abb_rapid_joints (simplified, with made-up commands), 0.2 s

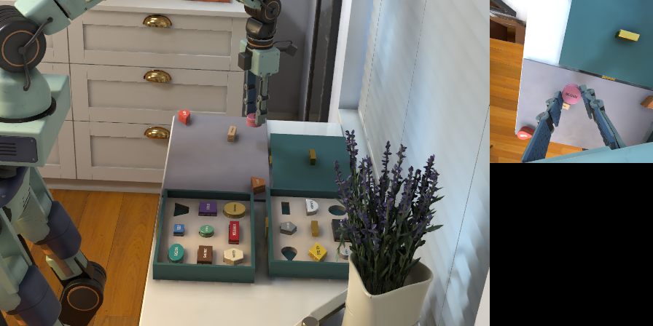R joints -32 57 7 74 -7 49 10, 520 362 95, 0 1 -100, 50 -87 -1, 38. Torso joints 393. Base. Camera 466 -1461 1015, 2 86 -51, 100 1 5
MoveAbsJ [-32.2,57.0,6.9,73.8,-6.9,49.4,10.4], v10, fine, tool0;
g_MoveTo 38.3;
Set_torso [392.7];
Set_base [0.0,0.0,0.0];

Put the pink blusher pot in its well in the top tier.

MoveAbsJ [-26.9,56.6,7.0,74.5,-7.5,49.2,4.8], v300, fine, tool0;
g_MoveTo 33.3;
Set_base [-0.1,0.1,0.0];
